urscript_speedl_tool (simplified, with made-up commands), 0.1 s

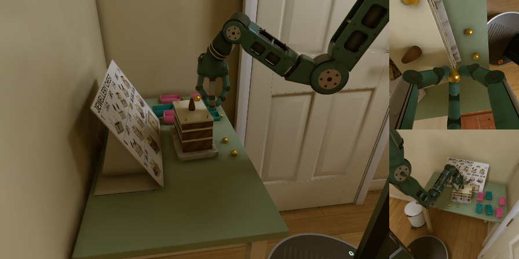R 53 356 802, 1 100 0, 82 0 -57, 16, tips 0 -15 152, 14 8 152, -15 8 152. Base. Camera 1331, 0 49 87, 100 1 0

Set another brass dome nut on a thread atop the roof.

speedl(in_tool([-0.184, -0.131, -0.034, 0.02, -0.03, -0.51]), a=5)
rq_move(253)
set_thumb([0.000, 0.000, 0.000])
set_index([0.000, 0.000, 0.000])
set_middle([0.000, 0.000, 0.000])
set_base([0.000, 0.000, 0.00])
